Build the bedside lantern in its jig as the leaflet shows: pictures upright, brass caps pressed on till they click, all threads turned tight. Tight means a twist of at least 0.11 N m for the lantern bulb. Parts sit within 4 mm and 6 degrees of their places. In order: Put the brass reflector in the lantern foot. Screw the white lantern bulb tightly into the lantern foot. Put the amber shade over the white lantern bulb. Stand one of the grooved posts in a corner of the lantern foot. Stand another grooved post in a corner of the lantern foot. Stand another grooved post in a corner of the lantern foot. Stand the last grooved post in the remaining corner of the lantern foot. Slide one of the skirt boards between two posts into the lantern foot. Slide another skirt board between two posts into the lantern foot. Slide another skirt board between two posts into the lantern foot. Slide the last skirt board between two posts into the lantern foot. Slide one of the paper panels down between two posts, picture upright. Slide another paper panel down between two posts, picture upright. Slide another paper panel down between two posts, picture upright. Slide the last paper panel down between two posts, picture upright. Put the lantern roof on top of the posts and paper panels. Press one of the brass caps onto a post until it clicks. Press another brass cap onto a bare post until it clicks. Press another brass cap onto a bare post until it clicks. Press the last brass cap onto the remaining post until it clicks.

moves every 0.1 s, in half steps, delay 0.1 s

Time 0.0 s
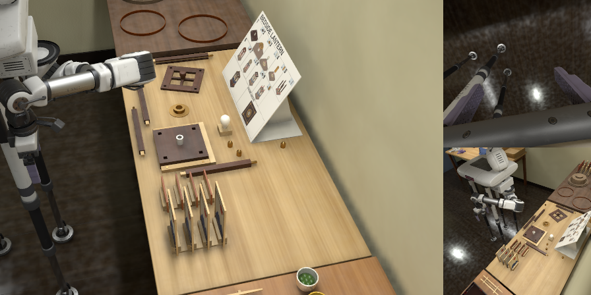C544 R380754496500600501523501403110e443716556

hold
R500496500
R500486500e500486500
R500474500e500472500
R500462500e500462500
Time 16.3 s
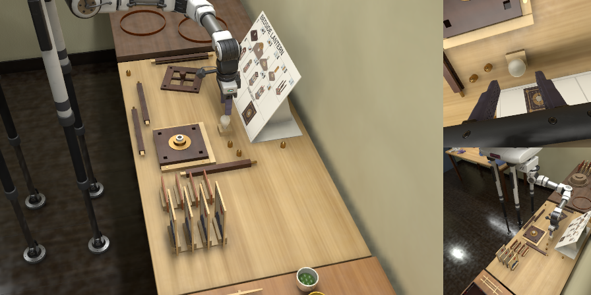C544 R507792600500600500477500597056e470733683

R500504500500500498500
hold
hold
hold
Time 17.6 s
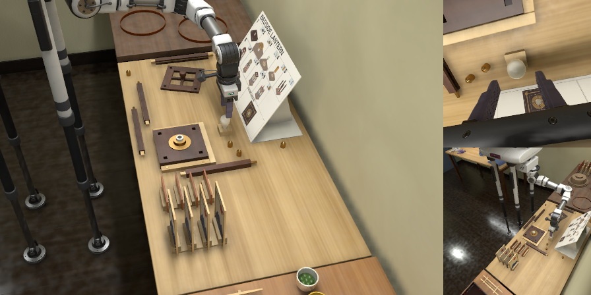C544 R507793600501600500477500597056e469734683

R494554496
R498550498500500502497
R500532500
R500512500
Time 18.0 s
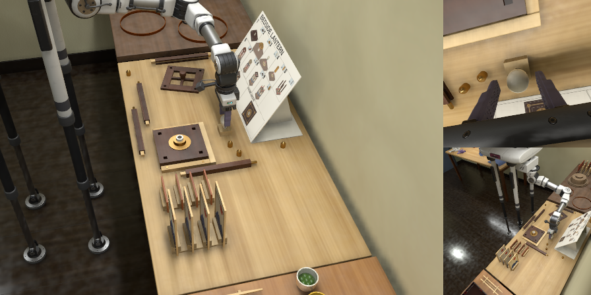C544 R506804599500600500477500597055e469739682

R500502500500500498497
hold
R500500500500500500497
hold
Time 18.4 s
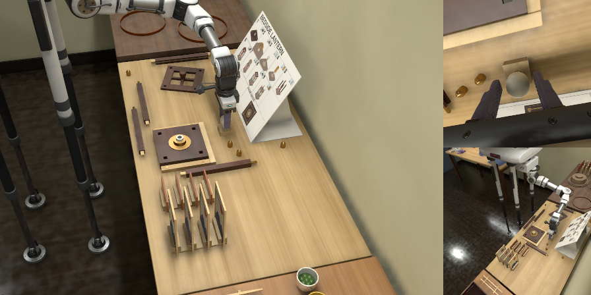C544 R506805599500600500477500597047e469739682

R500498500500500500497
hold
R500500500500500500497
hold
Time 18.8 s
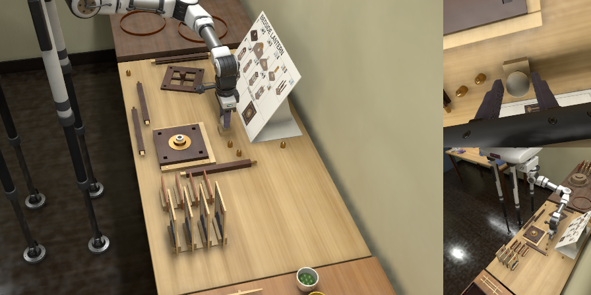C544 R506805599500600500477500597041e469739682

R500500500500500500497
hold
R500500500500500500497
hold
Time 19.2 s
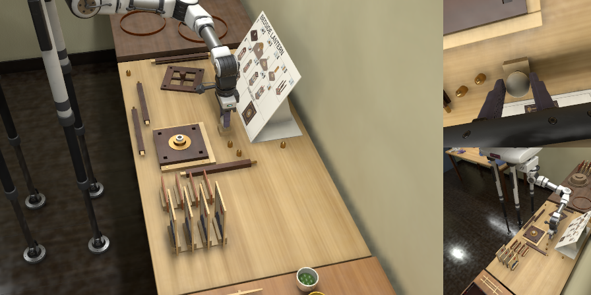C544 R506805599500600500477500597035e469739682

R500500500500500500497
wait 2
R500498500
R500476500
R496452498
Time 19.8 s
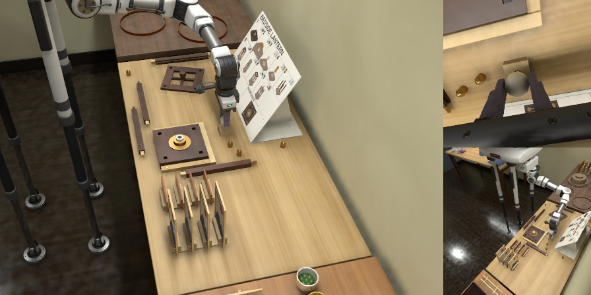C544 R506803599500600500477500597034e469738682

R476440488500490500500
R452444474500480502500
R428458458500472502500e506500482
R410472448500464500500e506512474
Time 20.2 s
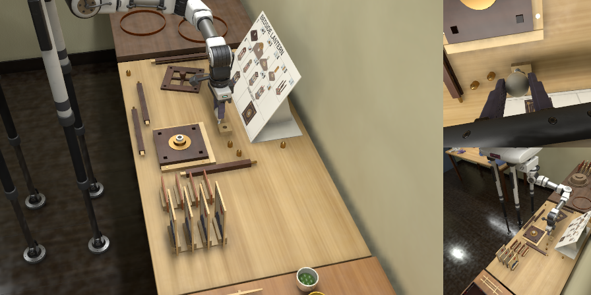C544 R496791594500600500464500593034e470735681

R400478444500460500500
R400480444500460502500
R408486448500464502500
R418494454500468502500
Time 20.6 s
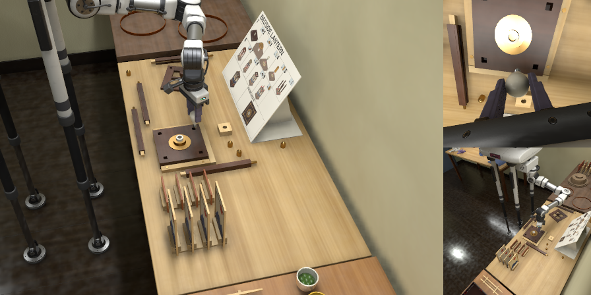C544 R475787582500600500439500579034e472737672

R446512470500478502500
R476528486500490502500
R494524496
R500510500
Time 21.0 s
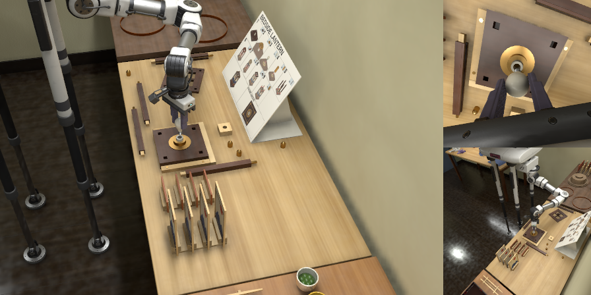C544 R468791578500600500431500573034e472740668

hold
R500500500
hold
R498504498
R496508496500498498500
R496510496
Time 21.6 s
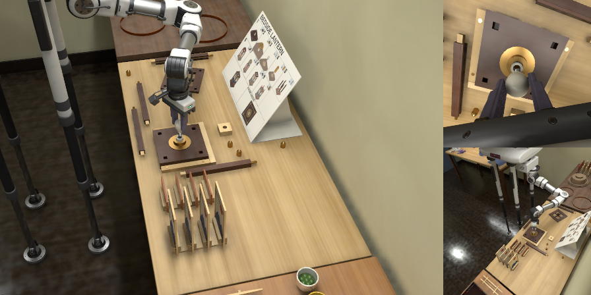C544 R468792578500600500431500573034e472740668

R498510498
R498510500
R500510500
R500508500
